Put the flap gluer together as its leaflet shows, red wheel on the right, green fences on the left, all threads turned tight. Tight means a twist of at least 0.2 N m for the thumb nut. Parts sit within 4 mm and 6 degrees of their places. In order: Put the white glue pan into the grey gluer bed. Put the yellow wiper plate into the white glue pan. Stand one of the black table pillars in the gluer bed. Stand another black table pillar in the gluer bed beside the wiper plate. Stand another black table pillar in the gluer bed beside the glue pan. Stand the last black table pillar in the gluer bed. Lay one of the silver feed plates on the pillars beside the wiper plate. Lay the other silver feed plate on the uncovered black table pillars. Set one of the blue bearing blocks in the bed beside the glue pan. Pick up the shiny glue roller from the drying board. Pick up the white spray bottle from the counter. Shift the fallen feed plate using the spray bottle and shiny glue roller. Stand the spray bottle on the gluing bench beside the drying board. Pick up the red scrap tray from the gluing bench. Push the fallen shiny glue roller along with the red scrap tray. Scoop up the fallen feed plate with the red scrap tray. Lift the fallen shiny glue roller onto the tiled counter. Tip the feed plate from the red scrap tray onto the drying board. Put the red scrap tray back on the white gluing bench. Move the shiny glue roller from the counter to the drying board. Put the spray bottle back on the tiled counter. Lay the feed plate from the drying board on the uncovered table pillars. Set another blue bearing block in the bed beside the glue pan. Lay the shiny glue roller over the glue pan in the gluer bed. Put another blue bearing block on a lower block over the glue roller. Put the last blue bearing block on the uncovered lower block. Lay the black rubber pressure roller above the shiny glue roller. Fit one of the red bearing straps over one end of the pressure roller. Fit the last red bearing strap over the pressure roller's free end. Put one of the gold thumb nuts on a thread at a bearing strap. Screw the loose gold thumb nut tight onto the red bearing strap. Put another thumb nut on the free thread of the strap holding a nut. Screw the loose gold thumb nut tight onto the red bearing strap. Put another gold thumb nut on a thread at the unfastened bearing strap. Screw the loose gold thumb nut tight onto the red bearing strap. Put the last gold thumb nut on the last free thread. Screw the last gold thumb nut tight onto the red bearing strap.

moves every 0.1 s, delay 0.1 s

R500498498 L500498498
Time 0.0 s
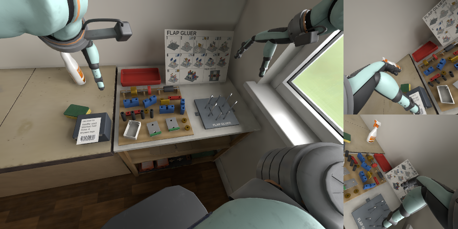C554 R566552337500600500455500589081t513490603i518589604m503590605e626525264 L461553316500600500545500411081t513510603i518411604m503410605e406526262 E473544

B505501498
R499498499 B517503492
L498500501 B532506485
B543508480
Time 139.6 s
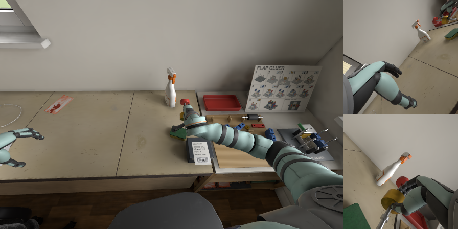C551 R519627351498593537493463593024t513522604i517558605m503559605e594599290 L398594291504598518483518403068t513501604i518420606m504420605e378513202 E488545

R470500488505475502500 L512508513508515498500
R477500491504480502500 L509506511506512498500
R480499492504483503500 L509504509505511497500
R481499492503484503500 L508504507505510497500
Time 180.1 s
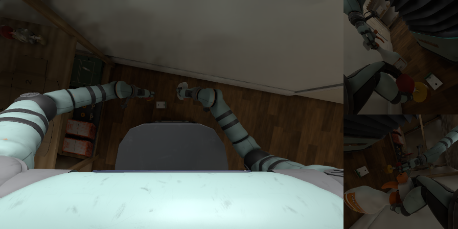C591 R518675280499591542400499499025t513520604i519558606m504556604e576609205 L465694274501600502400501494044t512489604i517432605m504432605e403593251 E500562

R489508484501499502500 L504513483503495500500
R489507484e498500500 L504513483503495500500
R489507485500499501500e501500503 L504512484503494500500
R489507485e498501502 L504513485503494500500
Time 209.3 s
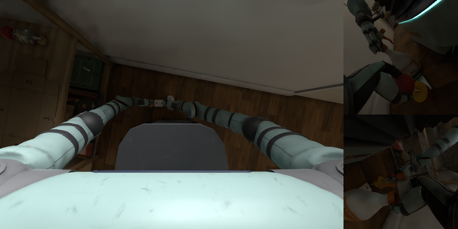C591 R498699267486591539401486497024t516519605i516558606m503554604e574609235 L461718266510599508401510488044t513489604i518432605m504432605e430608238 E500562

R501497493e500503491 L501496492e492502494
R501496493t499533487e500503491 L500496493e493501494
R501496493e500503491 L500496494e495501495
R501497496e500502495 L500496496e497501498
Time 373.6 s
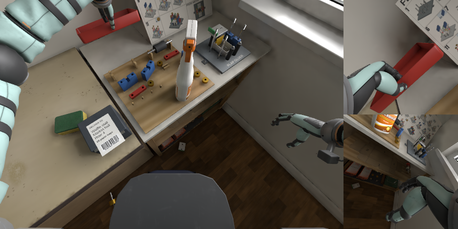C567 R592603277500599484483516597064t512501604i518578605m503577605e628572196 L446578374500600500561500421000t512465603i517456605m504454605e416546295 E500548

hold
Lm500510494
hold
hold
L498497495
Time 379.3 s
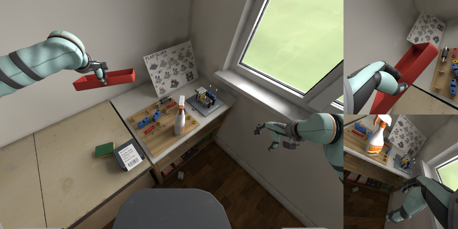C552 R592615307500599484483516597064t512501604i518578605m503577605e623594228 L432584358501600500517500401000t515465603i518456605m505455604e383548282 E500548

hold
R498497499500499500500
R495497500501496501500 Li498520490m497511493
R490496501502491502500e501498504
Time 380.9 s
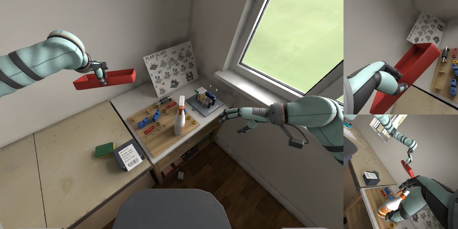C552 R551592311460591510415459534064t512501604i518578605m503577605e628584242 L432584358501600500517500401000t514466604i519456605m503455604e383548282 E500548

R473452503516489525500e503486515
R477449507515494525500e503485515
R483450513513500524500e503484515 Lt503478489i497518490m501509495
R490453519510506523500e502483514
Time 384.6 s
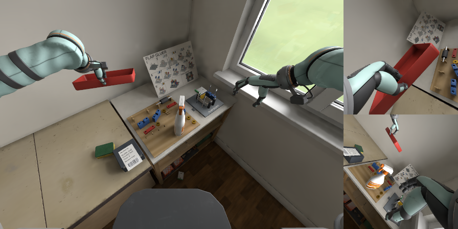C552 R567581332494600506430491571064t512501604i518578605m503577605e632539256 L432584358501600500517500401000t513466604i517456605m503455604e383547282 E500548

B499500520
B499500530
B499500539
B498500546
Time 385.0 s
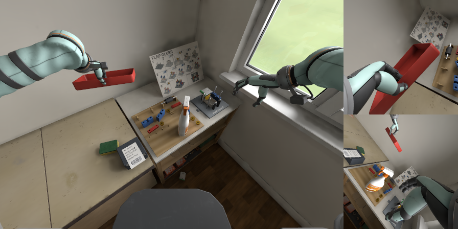C552 R567581332494600506430491571064t512501604i518578605m503577605e632539256 L432584358501600500517500401000t513466604i517456605m503455604e382547282 E500548

R499498499 B498500553
B498500560
B498500566
B497500571
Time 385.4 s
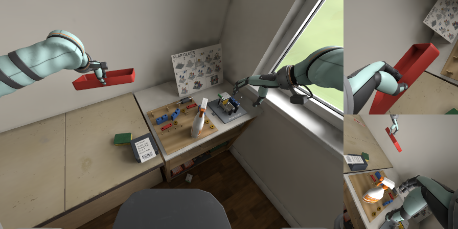C552 R567581332494600506430491571064t512501604i518578605m503577605e632539256 L432584358501600500517500401000t513466604i517456605m503455604e383547282 E500548

B497500575
B497500577
B497501579
B497501579
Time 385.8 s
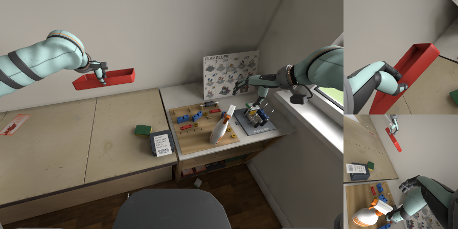C552 R567581332494600506430491571064t512501604i518578605m503577605e632539256 L432584358501600500517500401000t513466604i517456605m503455604e383547282 E500548

B497500579
B497499577
B498500574
B498500570
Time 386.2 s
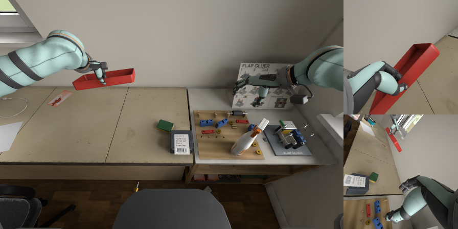C552 R567581332494600506430492571064t512501604i518578605m503577605e633539256 L432584358501600500517500401000t513466604i517456605m503455604e383547282 E500548

B498500565
B498500559
Lt501479490m501509494 B498500553
B498500545
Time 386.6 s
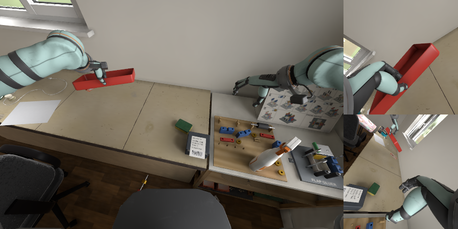C552 R567581332494600506430492571064t512501604i518578605m503577605e633539256 L432584358501600500517500401000t513466604i517456605m503455604e383547282 E500548

B499500537
B499500528
B499500519
B499500510
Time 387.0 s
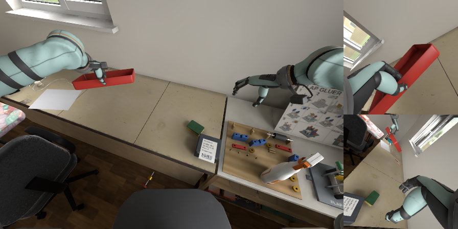C552 R567581332494600506430491571064t512501604i518578605m503577605e633539256 L432584358501600500517500401000t513466604i517456605m503455603e383548282 E500548

hold
hold
hold
hold
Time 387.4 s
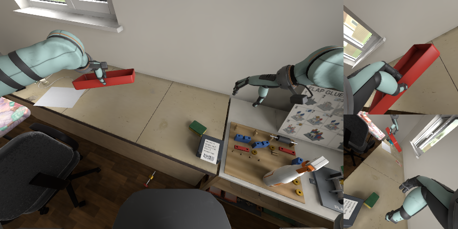C552 R567581332494600506430491571064t512501604i518578605m503577605e633539256 L432584358501600500517500401000t513466604i517456605m503455603e383548282 E500548

hold
R496500500500499500500t500503500m500499500 L502501498501501499500
R492502501501498500500t500509500i500496500m500497500 L506505496502501497500
R488504503501497501500t500503500i500499500m500499500 L510511495503501494500
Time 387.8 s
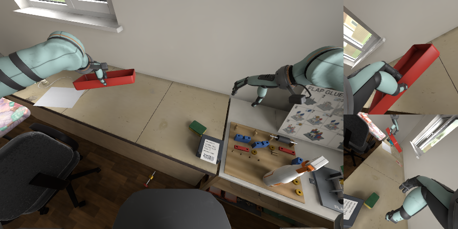C552 R566582332494600506429491570062t513502604i518578605m503577605e632540257 L433585358502600501516500401000t513466604i517456605m503455603e382548282 E500548

R484505505501496501500t500499500i500498500 L513514494504502493500
R480507506502495502500 L516518493504503492500
R478508507502494502500 L518521493505504490500
R477509507501494502500 L518521493505504489500
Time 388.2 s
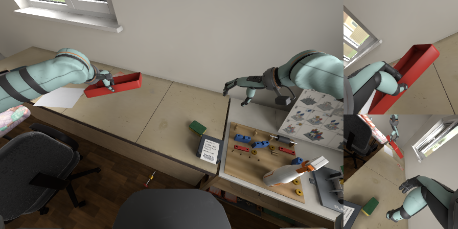C552 R558585335491599507425488565059t512504604i518575605m503576605e631545263 L440593355513599506513504401000t513466604i517456605m503455603e381553280 E500548

R477509507502494502500 L518521492505503490500
R477508507502494502500 L519522492505503490500
R477508508502494502500 L519521492504504489500
R477509508502494502500 L519521492504504489500
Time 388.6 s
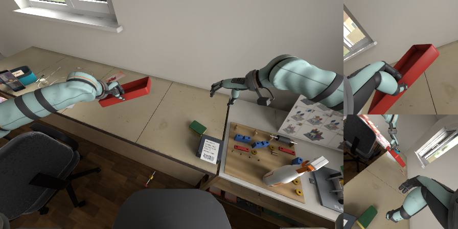C552 R548590339488599508419485557060t512503604i518575605m503576605e626553271 L449603353530595511509509401000t513466604i517456605m503456603e381563276 E500548

R477509507501494502500 L518522493504503490500i498521488
R476509507501494502500 L519522493504503489500
R476509508502494502500 L519521493504504489500
R477509508502494502500 L518522493504504490500
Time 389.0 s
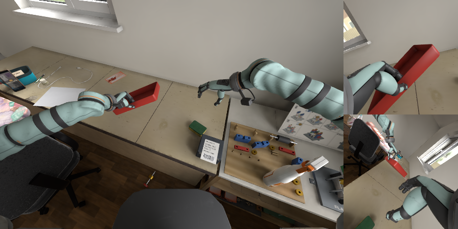C552 R537594343484598509415482549060t512503604i518575605m503576605e620560280 L458613350545588514505513401000t513466604i518456605m503456603e382574273 E500548

R477509507502494502500 L518522493504503490500
R477509507501494502500 L519522492504503489500
R477508508501494502500 L519522493504503489500
R477508508502494502500 L518522493503503489500
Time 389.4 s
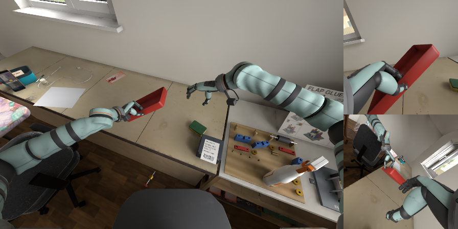C552 R527599347480598508411479540060t512503604i518575605m503576605e612566286 L467624347560579516502518402000t513466604i518456605m503456603e386586268 E500548

R477509507501494502500 L518522493503503489500
R478509507501494502500 L519522493503504489500
R479508507501494502500 L519521493503504490500
R481507507501495502500 L517519494502503491500
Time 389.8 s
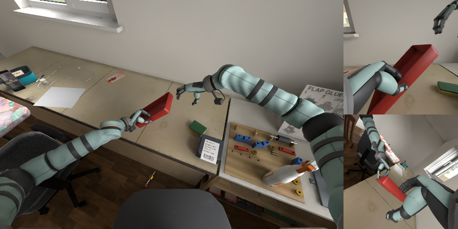C552 R516604351477597508408475531060t512503604i518575605m503576605e603572292 L476634345573567515500521402000t513466604i518456605m503456603e392598264 E500548

R484505505501496502500 L514516494502502492500
R488503503501497502500 L511511495502501494500m501508496
R492502501501498501500 L507507497501501496500
R497500500 L503503498
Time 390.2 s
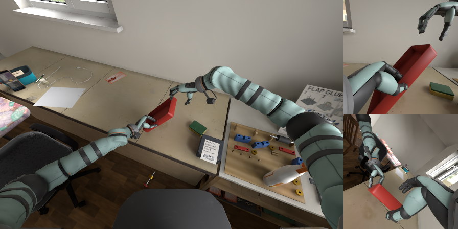C552 R510607353474596507407473525060t512503604i518575605m503576605e596575295 L482641343580558514500523403000t513466604i518456605m502457603e398604261 E500548

L501499499500500499500
R500499499 L500498499
hold
L500498499501500500500
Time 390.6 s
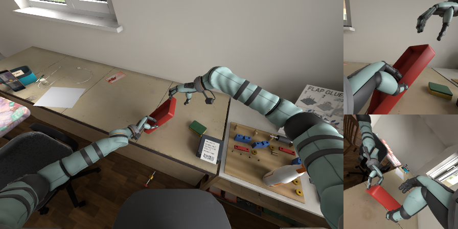C552 R509607354474596507407473525060t512503604i518575605m503576605e595576296 L482641343581557513500523403000t513466604i518456605m502457603e399605262 E500548

hold
hold
R499501502499498501500
R498505505498496501500
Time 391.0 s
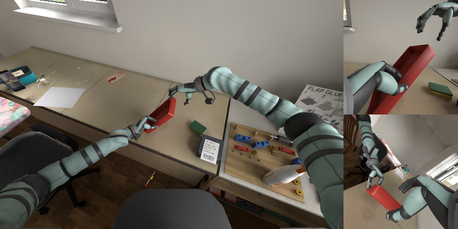C552 R509607354473596507407473525060t512503604i518575605m503576605e595576296 L482641343581557514500523403000t513466604i518456605m502457603e399605262 E500548

R495509507496494501500
R493513508495493502500
R493515507497494502500
R494516504498496501500
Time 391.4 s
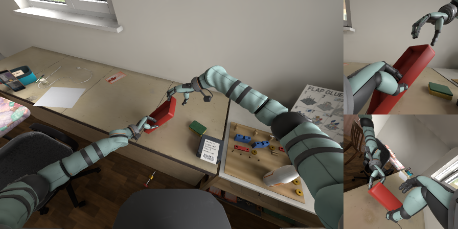C552 R507613357471596498406471518060t512503604i518575605m503576605e587578298 L482641343581557514500523403000t513466604i518456605m502457603e399605262 E500548

R496514500499498500500
R497511498
R497510498
R497511499
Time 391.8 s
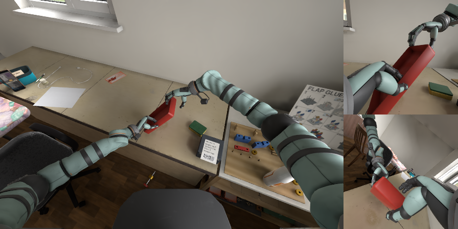C552 R505619358470595496405471515060t512503604i518575605m503576605e582581299 L482641343581557514500523403000t513466604i518456605m502457603e399605262 E500548

R497511499
R497510498
R498508498
R498507498
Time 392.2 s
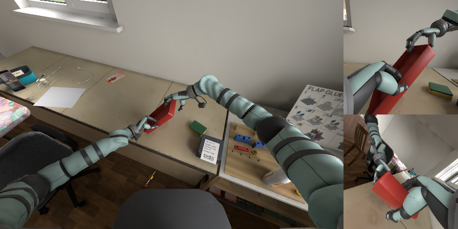C552 R503625358470595496405471515060t512503604i518575605m503576605e579584298 L482641343581557514500523403000t513466604i518456605m502457603e399605262 E500548

hold
R500500499
hold
Lt500478490i498522487m502506497
Rt500503500i500498500m500497500
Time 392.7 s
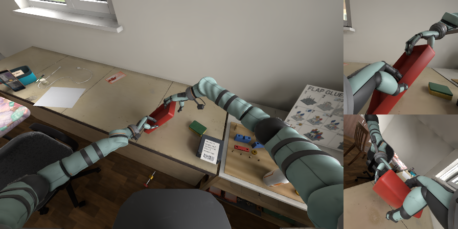C552 R503626358470595496405471515060t512503604i518575605m503576605e578585298 L482641343581557514500523403000t513466604i518456605m502457603e399605262 E500548

Rt500506500i500496500m500495500
Ri500496500
Rt500505500i500496500m500495500
Rt500505500i500495500m500495500 Lt500477489m500504497
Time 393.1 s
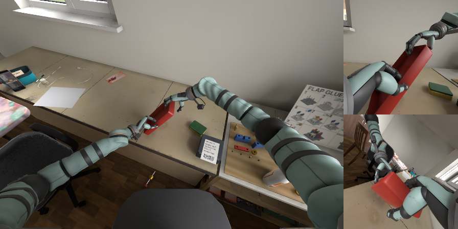C552 R503626358470595496405471515052t512507604i518572605m503572605e578585298 L482641343581557514500523403000t513467604i517456605m504458603e399605262 E500548

Rt500505500m500495500
Rt500504500i500495500m500495500
Rt500504500i500495500m500495500
Rt500504500i500495500m500495500
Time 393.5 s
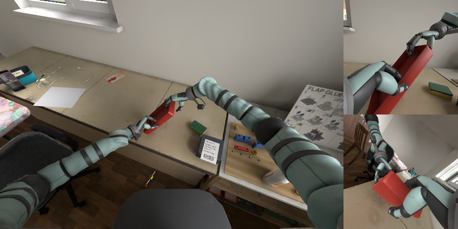C552 R503626358470595496405471515041t513513604i518567605m503566605e578585298 L482641343581557514500523403000t513466604i517456605m503457603e399605262 E500548

Rt500504500i500495500m500495500
Rt500504500i500494500m500495500
Rt500504500i500494500m500495500
Rt500504500i500494500m500495500
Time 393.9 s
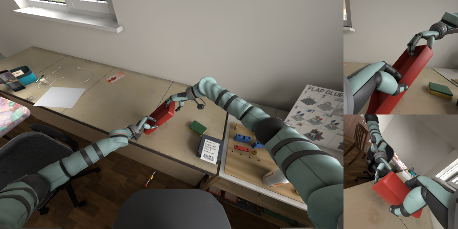C552 R503626358470595496405471515031t513517604i518561606m503560605e578585298 L482641343581557514500523403000t513466604i517456605m503457603e399605262 E500548

Rt500504500i500494500m500495500
Rt500504500i500494500m500495500
Rt500504500i500494500m500495500
Rt500504500i500494500m500495500
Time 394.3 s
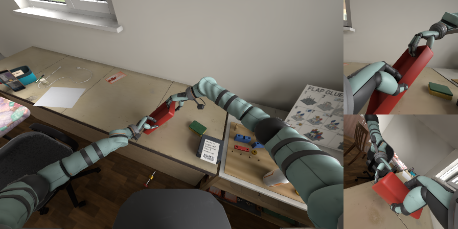C552 R503626358470595496405471515020t513521604i518554606m503554605e578585298 L482641343581557514500523403000t513466604i517456605m503457603e399605262 E500548

Rt500504500i500494500m500495500
Rt500505500i500498500m500495500
Rt499500500m500494500
Ri500500499m500494500
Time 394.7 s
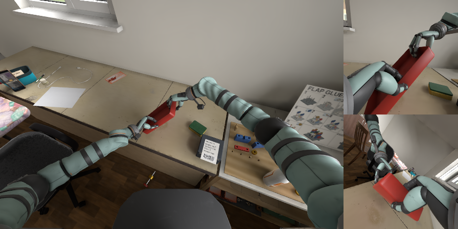C552 R503626358470595496405471515012t513524605i518549606m503548605e578585298 L482641343581557514500523403000t513466604i517456605m503457603e399605262 E500548

Rt500502499i500497499m500498499
Rt502514496i499490497m501498498 Lt499477489m501504499
Rt503524491i499484494m501496496
Rt504530487i498481491m501493496
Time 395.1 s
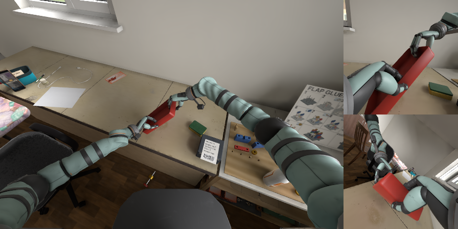C552 R503626358470595496405471515007t512526604i518547605m503544605e578585298 L482641343581557514500524403000t513466604i517456605m503457603e399605262 E500548

hold
Ri498488495
Ri498490496
Rt504528488
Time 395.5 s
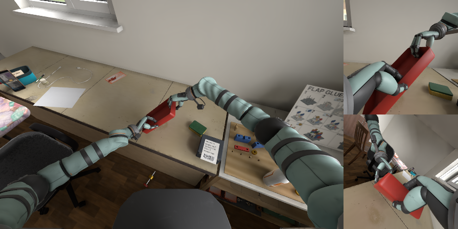C552 R503627358471596496405472515002t512527604i518541603m505543604e578585298 L482641343581557514500524403000t513466604i517456605m504457604e399605262 E500548

hold
hold
hold
Rm499493496 L500498499500500500500t500483493i499518491m500503499
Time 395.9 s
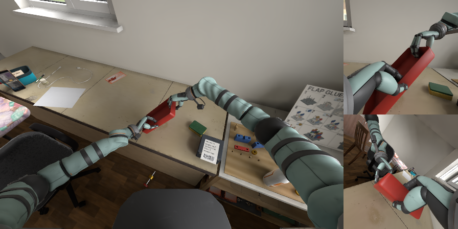C552 R503627358471596496405472515003t512527604i518542604m505543604e578585298 L482641343581557514500524403000t513466604i517456605m504457604e399605262 E500548

Lt500494498i500506498m500501500
Lt500501500i500499500m500499500
Lt500501500m500499500
Lt499502500i499499500m500498500
Lt499502500i500498500m500498500
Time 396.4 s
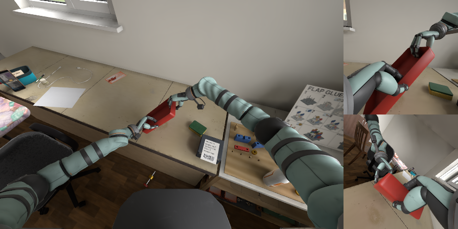C552 R503627358471596496405472515003t512527604i518542604m502543604e578585298 L482641343581557514500523403001t513468604i517454606m504455604e399605262 E500548

Lt499506500i500493499m500494500
Lt500512500i500487499m500488501
Lt500514500i500485500m500485501
Rt505528487i498489495m502492495 Lm500488501
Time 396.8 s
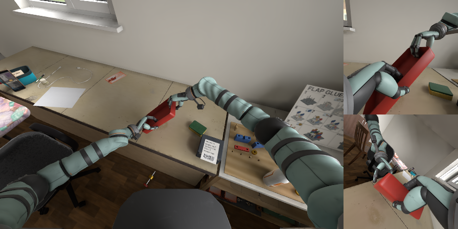C552 R503627358471596496405472515003t512527604i518542604m502543604e578585298 L482641343581557514500523403017t513476604i517445605m504447605e399605262 E500548

Li501495500m500493500
Lt500503500i501498500
Lm500498500
hold
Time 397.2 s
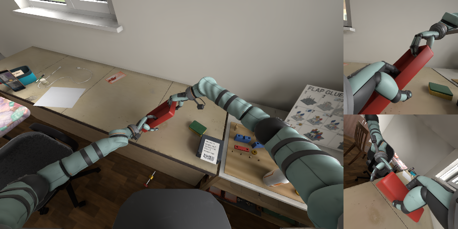C552 R503627358471596496405472515002t513528603i514543603m503543603e578585298 L482641343581557514500523403034t512484604i518437605m504438605e399605262 E500548

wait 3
Rt502527488m501492496
hold
hold
L496495498
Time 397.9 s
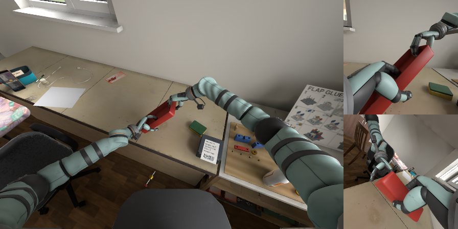C552 R503627358471596496405472515002t513528603i515542603m505543603e578585298 L482641343581557514500523403035t512485604i518437605m504437605e399605262 E500548

L490491497
L485488496
L481485496
Rt501527488m499491495 L480484495
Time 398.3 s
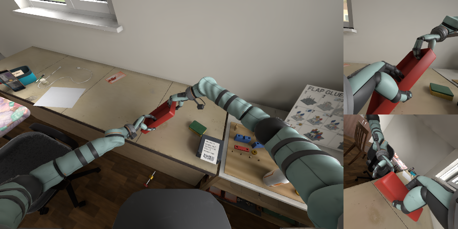C552 R503627358471596496405472515002t513528603i515542603m505543603e578585298 L478638342581557514500523403035t512485604i518437605m504437605e395602261 E500548

L481484495
L484487496
L489490497
L495494498
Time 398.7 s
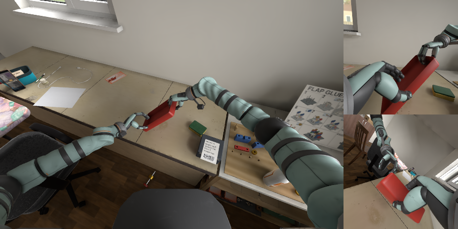C552 R503627358471596496405472515002t512527603i514542603m502542603e578585298 L469632341581557514500523403035t512485604i518437605m504437605e387595259 E500548

hold
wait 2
L501498499
Rt501528488m502493496
L501498499
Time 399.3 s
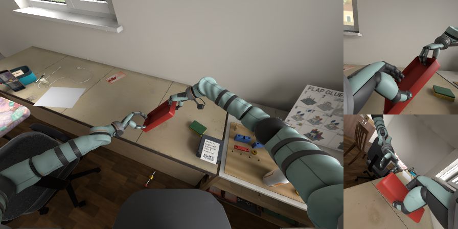C552 R503627358471596496405472515002t512527603i514542603m502542603e578585298 L468631341581557514500523403035t512485604i518437605m504437605e386593259 E500548

hold
Ri502490496m503492495
L501498499
hold
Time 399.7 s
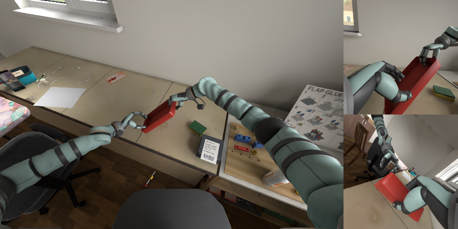C552 R503627358471596496405472515002t511527603i515542603m505542603e578585298 L468631341581557514500523403035t512485604i518437605m504437605e386593259 E500548

R502496498500499499500i501493498m498490494 L501499499501500502500
R504492497500498497500 L501499500504501507500
R507488496500496494500i500494499 L501500500506502512500
R509484494500494491500 L501500500507502514500
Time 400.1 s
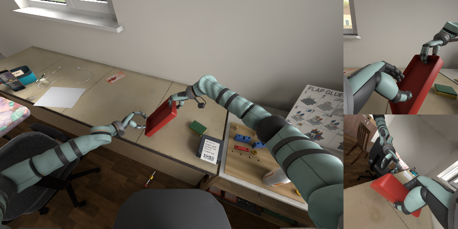C552 R504625357474597496404475513003t509528603i518544604m506542603e579584299 L468632341577562515497527404035t512485604i518437605m504437605e386594259 E500548

R512480493500493488500t505528488i499491496 L501500500507501514500
R513477493501492486500i499488495 L500500500508501514500
R513475493501491486500 L500500500509502513500
R513475492501491485500t506528488i499491497 L501501499509502513500
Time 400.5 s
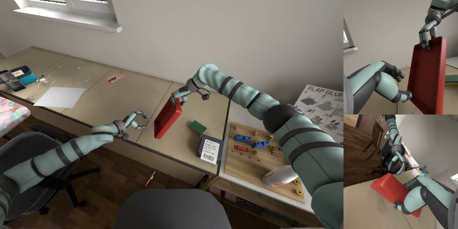C552 R509617355494600495400494502003t509528603i518544604m506542603e581575302 L467633342562575522488537408035t512485604i518437605m504437605e387595259 E500548

R514476491502491485500 L501501499509501513500e504504500
R515476492503491485500 L501501499510501512500
R515476492503491485500 L501501499510501512500
R514477491503491485500 L501501500510501512500
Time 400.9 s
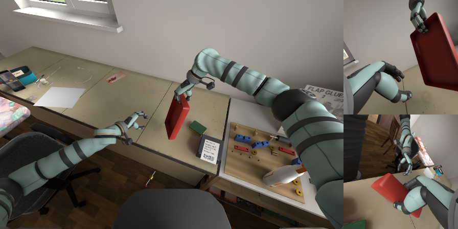C552 R516607352518598500402517489003t510528603i519545605m506542603e582563305 L467635342548582532478547414035t512485604i518437605m504437605e388597258 E500548

R513478491504492486500t507528488 L501501500511502512500
R511480493504493488500 L500502499511502511500
R509483494503494491500 L501502499511501510500
R507488495502495493500 L501502499510501509500
